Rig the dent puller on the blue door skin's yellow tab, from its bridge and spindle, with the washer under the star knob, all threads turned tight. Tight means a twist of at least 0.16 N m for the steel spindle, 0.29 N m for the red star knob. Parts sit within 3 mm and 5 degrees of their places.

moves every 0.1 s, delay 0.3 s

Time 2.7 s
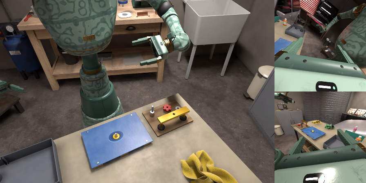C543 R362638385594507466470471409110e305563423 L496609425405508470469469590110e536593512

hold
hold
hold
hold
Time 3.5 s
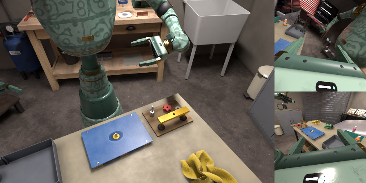C543 R362638385594507466470471409110e304563422 L496609425405508470469469590110e535593511

L507504492511491493500
L507504492512490492500
L507505492513489491460
L507504493513489491460
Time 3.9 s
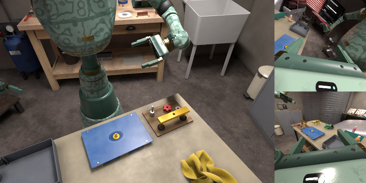C543 R362638385594507466470471409110e304563422 L498611422410521461456460580110e537591514

L507504493513489491460
L507504493513489491477
L507504493513489491500
L507504494513488491500
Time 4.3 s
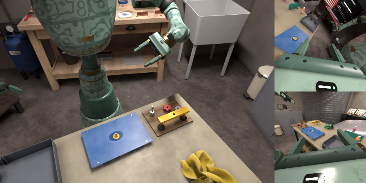C543 R362638385594507466470471409110e304563422 L501613419420538454441453565062e540587516

L507504494513488491500
L507504494514489492500
L507503494514489492500
L507503494513489491500
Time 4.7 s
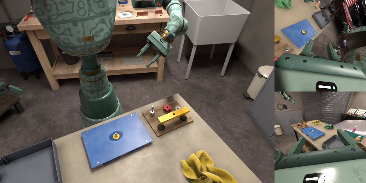C543 R362638385594507466470471409110e304563422 L504615416434557451425451545048e544583515

L507504495513489491500
L507504495513489491500
L507503495514489491500
L507503495514489491500
